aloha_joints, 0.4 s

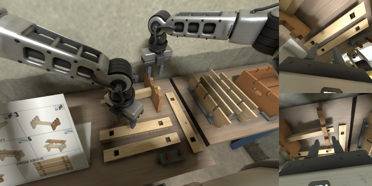R joints 92 34 -99 84 -87 83 -136, 505 -167 176, -1 -1 -100, 10 -99 0, 42. L joints 107 6 -119 110 -80 59 50, 320 -13 143, -3 0 -100, -73 -68 2, 48. Torso joints 465. Base. Head -12 50. Camera 115 -16 534, 63 -13 -77, -21 -98 0
[1.862, 0.109, -2.073, 1.922, -1.404, 1.038, 0.864, 0.43, 1.601, 0.592, -1.729, 1.468, -1.527, 1.443, -2.373, 0.38, 0.465, 0.000, 0.000, 0.000, -0.211, 0.872]

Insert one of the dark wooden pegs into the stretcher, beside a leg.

[1.763, -0.168, -2.037, 1.808, -1.478, 1.042, 0.564, 0.43, 1.601, 0.591, -1.730, 1.468, -1.527, 1.442, -2.373, 0.38, 0.465, 0.000, 0.000, 0.000, -0.211, 0.871]
